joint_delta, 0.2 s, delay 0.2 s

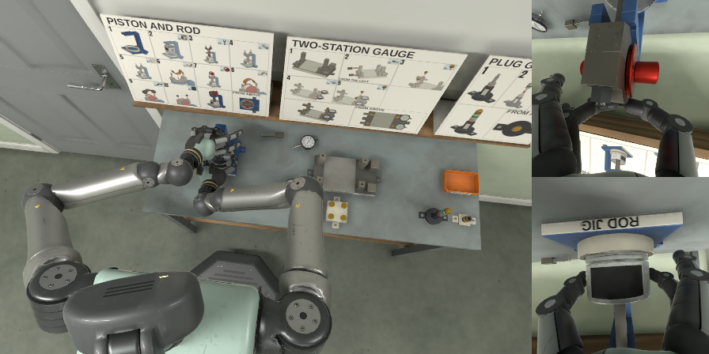R joints 64 5 -122 87 -5 -82 36, 562 59 56, 87 0 -50, 0 100 0, 77, tips 0 -52 145, 23 78 145, 0 43 145, -23 77 145. L joints 46 42 -74 120 -9 -63 -9, 595 56 218, 80 -24 -55, 26 96 -5, 7, tips 0 15 129, 23 -81 144, 0 -10 131, -23 -81 144. Torso joints 849. Base. Camera 156 -157 1307, 27 3 -96, 12 -99 0

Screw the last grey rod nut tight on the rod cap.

R500501500502500499500485t500514499i500501500m500480497r500501500 L500500500500500500500508t500503500i500484490m500495500r500483490 B500500500
